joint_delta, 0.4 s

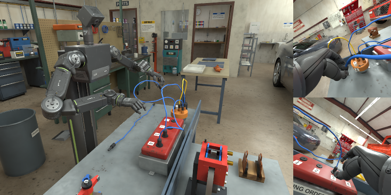R joints 18 54 -51 129 -27 -59 92, 503 -174 225, 65 17 -75, 76 -15 63, 21, tips 12 16 105, 12 62 105, 6 37 62, -8 34 56, -18 33 50. L joints 12 60 -25 137 21 -68 72, 471 224 254, 30 -24 -92, -95 -20 -26, 10, tips 13 -26 104, 20 -48 105, 5 -49 104, -8 -36 47, -18 -35 43. Torso joints 824. Base. Camera 892 -1021 647, -37 86 -35, 92 38 -2

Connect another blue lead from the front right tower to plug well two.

R324691555516266492696499t500500500i500500500m500500500r500501500l500500500 L635259379417491421489490t503482494i498510496m500505497r500500500l501501501 B500500500
